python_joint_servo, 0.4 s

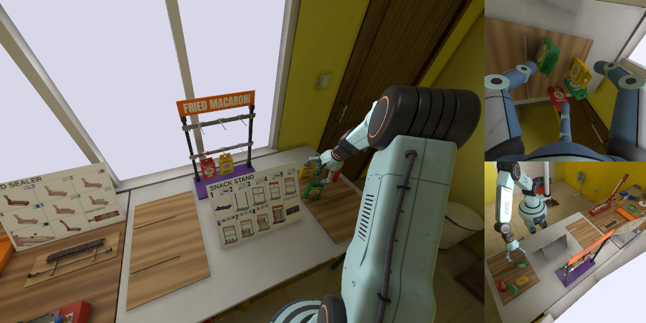R joints 43 34 97 31 31 -51, 479 -374 998, 38 -5 -92, 88 -28 38, 98, tips 0 -57 147, 50 28 147, -49 28 147. Torso joints 318. Base. Camera 47 180 1578, 70 -26 -66, -35 -94 0
arm.servo_j([0.751, 0.592, 1.687, 0.548, 0.540, -0.884])
arm.gripper.move(0.098)
arm.move_thumb(0.000, -0.057, 0.147)
arm.move_index(0.050, 0.028, 0.147)
arm.move_middle(-0.049, 0.028, 0.147)
torso.move(0.318)
base.move(0.000, 0.000, 0.000)

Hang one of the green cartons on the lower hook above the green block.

arm.servo_j([0.778, 0.723, 1.703, 0.630, 0.473, -0.987])
arm.move_thumb(0.000, -0.058, 0.147)
